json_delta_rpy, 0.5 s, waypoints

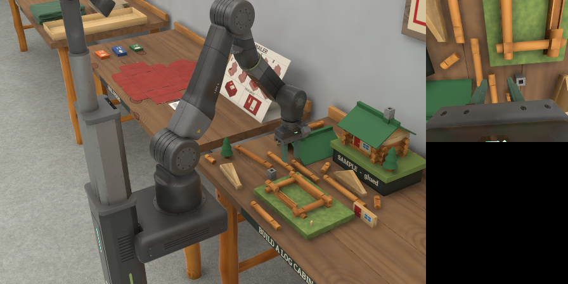R 497 8 80, 0 -1 -100, -100 -4 0, 42. Base. Camera -432 -1228 1036, 39 77 -50, 88 -47 -4

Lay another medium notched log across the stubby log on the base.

{"arm": {"position": {"x": 13.2, "y": 75.8, "z": -19.2}, "rotation": {"roll": 0.4, "pitch": 0.1, "yaw": 0.5}}, "base": {"forward": -0.2, "left": -0.2, "turn_left": 0.0}}
